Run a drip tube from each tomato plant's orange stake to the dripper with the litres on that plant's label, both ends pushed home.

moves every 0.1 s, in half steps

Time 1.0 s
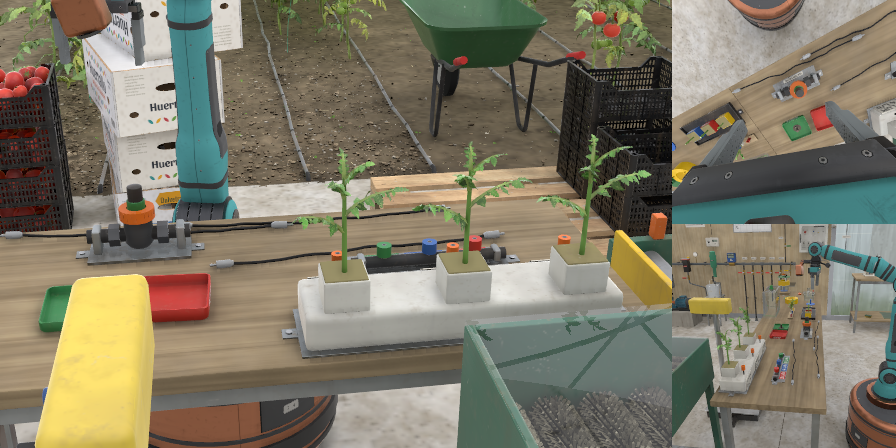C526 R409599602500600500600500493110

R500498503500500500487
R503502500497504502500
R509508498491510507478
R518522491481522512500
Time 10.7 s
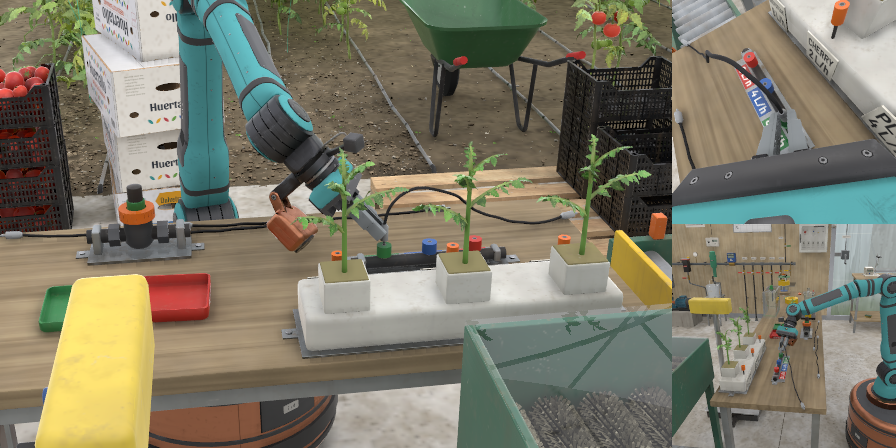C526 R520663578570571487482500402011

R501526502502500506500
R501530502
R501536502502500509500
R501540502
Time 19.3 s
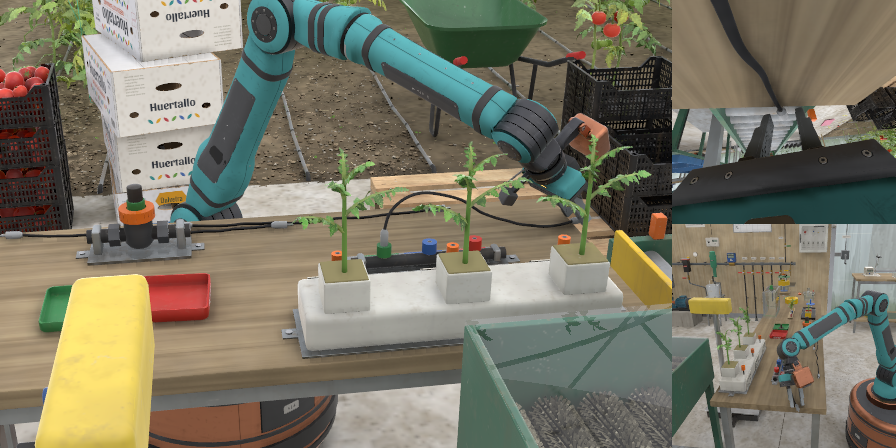C526 R609676623552580530449500586032

hold
hold
R497496502500500500468
R498496504
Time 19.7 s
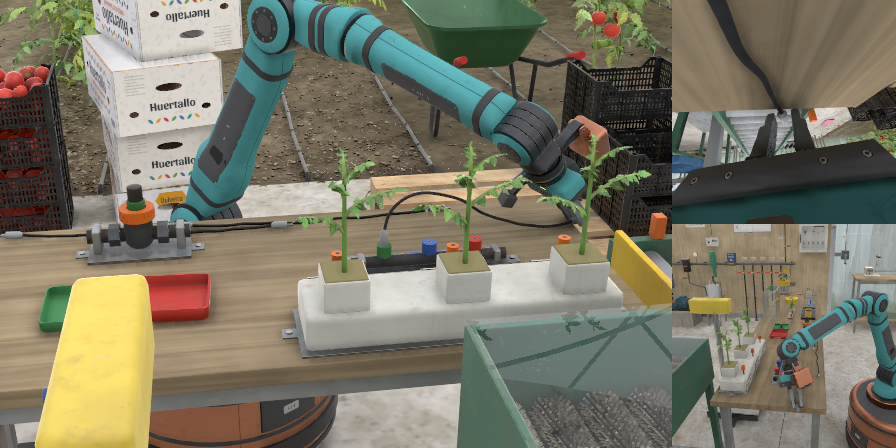C526 R609676622552580530450500586012

hold
hold
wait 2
R498490501
R497480500498500501500
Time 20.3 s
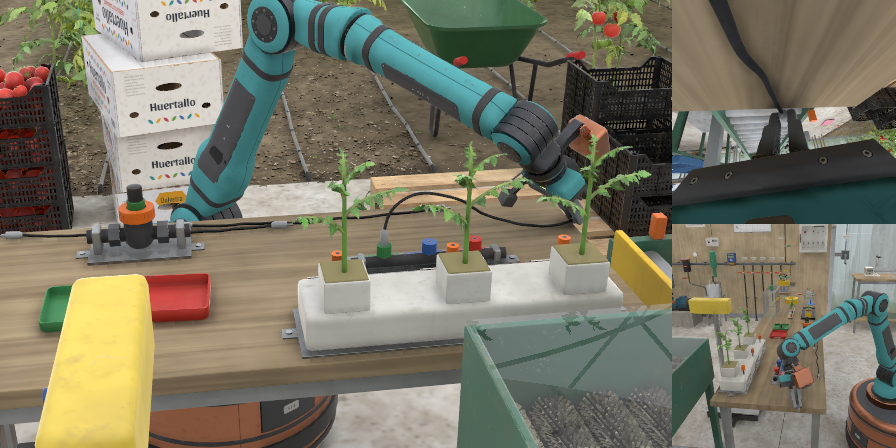C526 R609676623552580530449500586011

R497468492494498505500
R494460482488498507500
R489460460475498514500
R482462438463498521500
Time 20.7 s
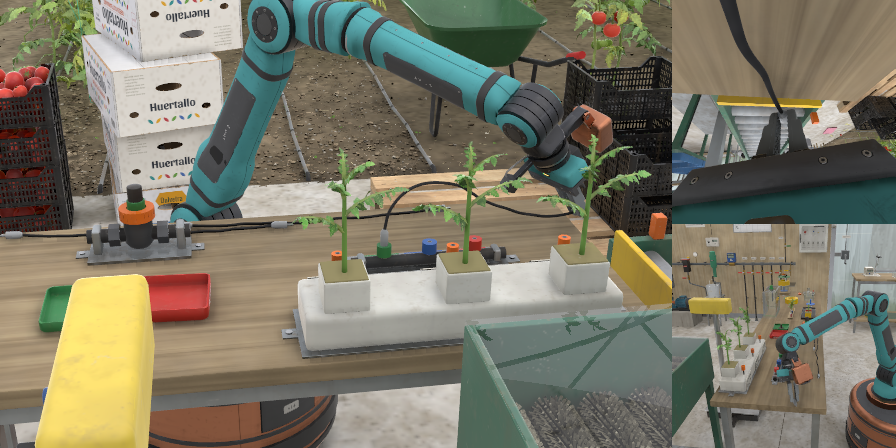C526 R608670618547585523448505585011

R477468414451496531500
R471472398443494537500
R469472388440492544500
R463466384444490549500
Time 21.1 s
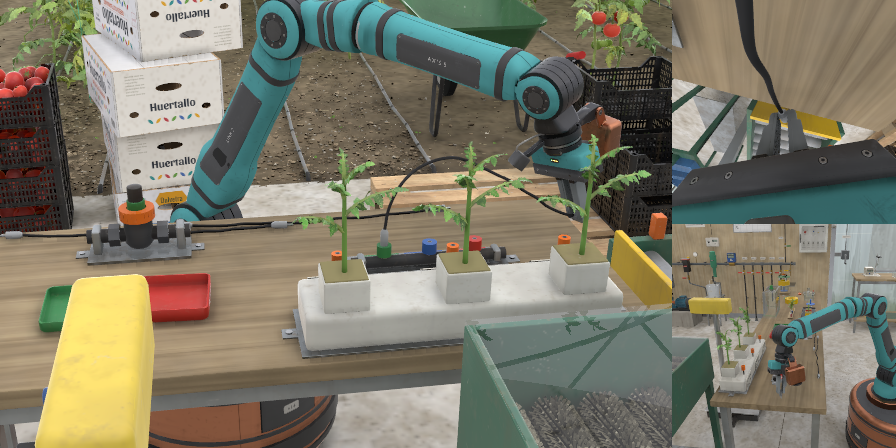C526 R603665598523597492441520578011

R459454382450488554500
R454442382456488557500
R449432382458490560500
R447422386459492562500
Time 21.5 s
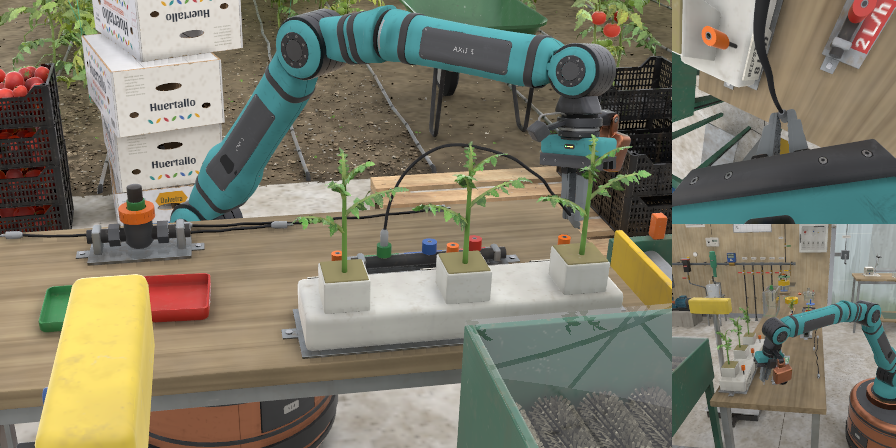C526 R596656580495596471430518569011

R447412392459494565500
R449406398459496565500
R453412410461498561500
R460426422466498554500
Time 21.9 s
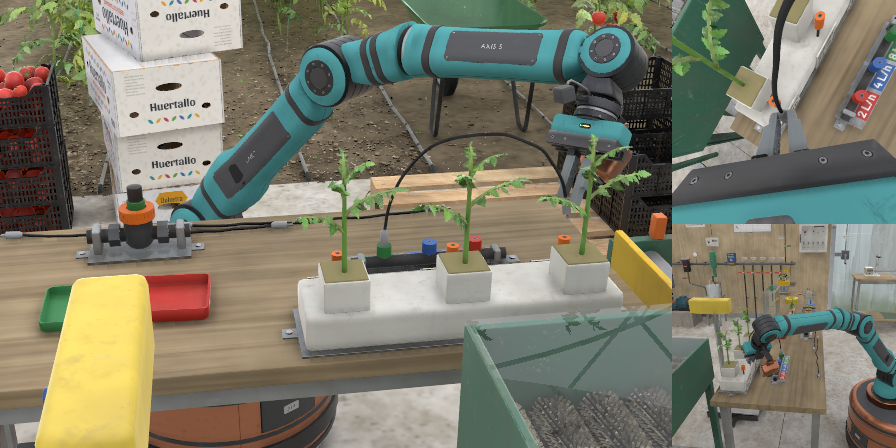C526 R588642563465579450424506564011

R469450443473500544500
R478474462481500530500
R487496480488500517500
R491506492
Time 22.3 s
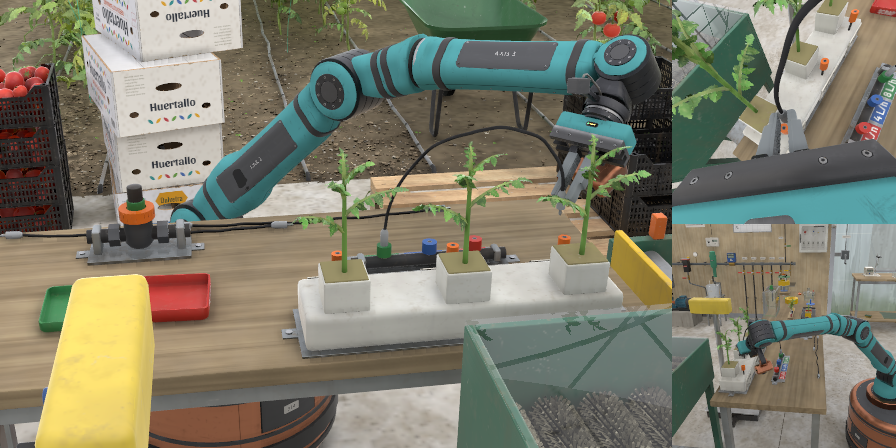C526 R585638556452566442423500564011

R496508498
hold
hold
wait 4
R501502502
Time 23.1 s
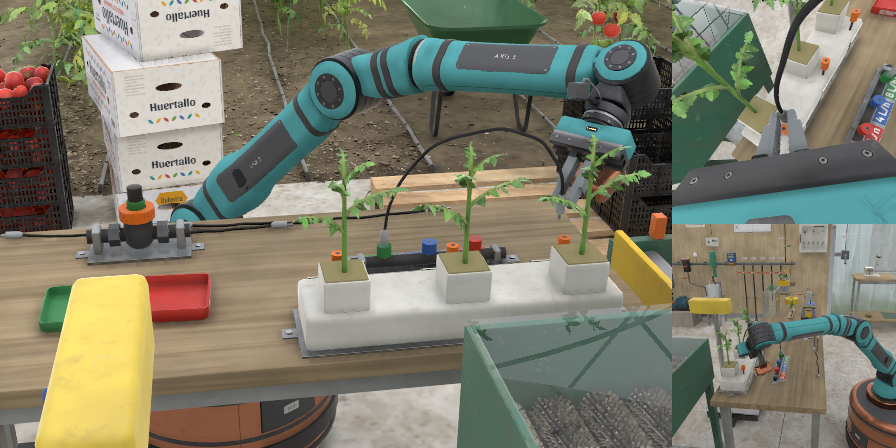C526 R584639555452566442423500564011

R507508499
R512516499502500499500
R512520499
R507520499
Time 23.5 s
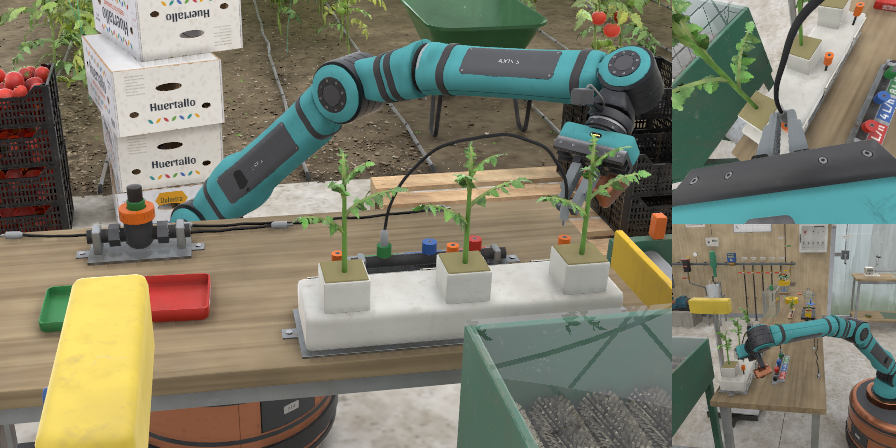C526 R586642555452566442423500564011

R503518500
R500514503
R498512501
R497512502502500499500
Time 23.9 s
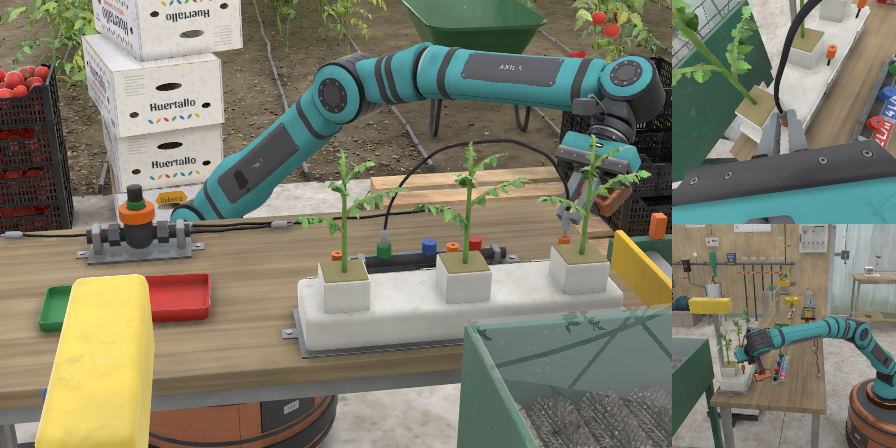C526 R587645555452566442423500564011

R497514502
R497516502502500499500
R497518502503500498500
R496522501
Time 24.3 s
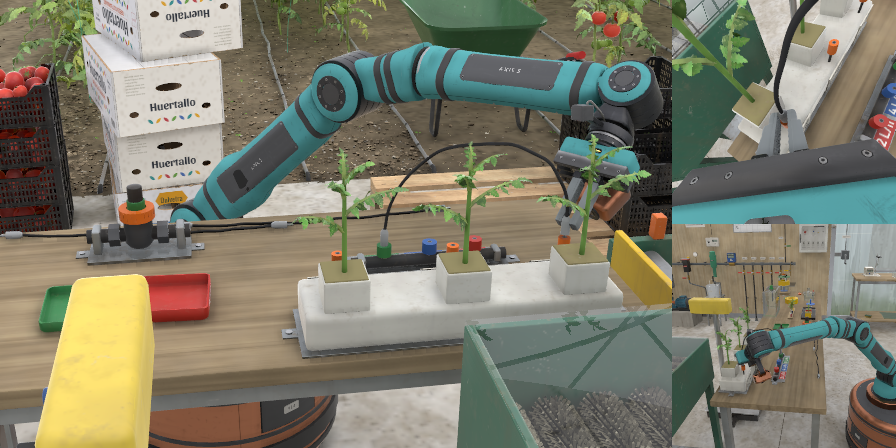C526 R587648555453567442423501564011

R496528501506500498500
R497532500
R496534498508502497500
hold
